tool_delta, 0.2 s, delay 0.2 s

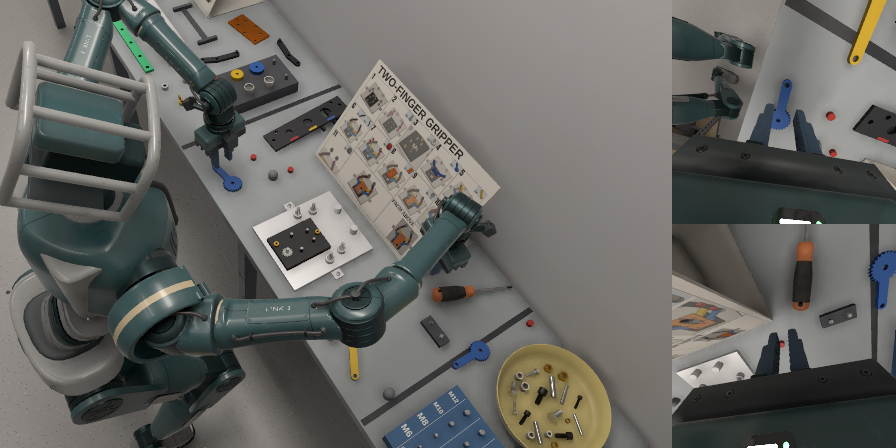R 352 1089 603, 0 100 -1, 43 -1 -90, 13. L -129 1134 883, 0 100 -1, 71 0 71, 28. Base. Camera 1995, 11 84 53, 99 -13 0

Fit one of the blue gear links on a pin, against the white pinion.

R500500500 L502501520499501501500 B500500500
